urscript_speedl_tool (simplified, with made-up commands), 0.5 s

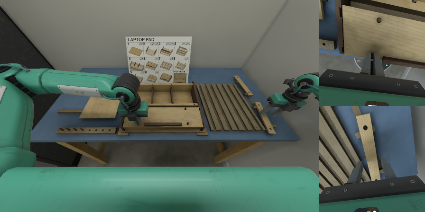R 581 469 320, -1 100 0, 98 0 -20, 46. L -103 436 252, 0 100 0, 100 0 0, 7. Base. Head 0 52. Camera 505, 0 79 62, 100 0 0

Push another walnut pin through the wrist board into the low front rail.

right: speedl(in_tool([0.000, 0.000, 0.000, 0.00, 0.00, 0.00]), a=5)
right: rq_move(148)
left: speedl(in_tool([0.000, 0.000, 0.025, 0.00, 0.00, 0.00]), a=5)
left: rq_move(255)
set_base([0.000, 0.000, 0.000])
set_head([0.00, 0.00])
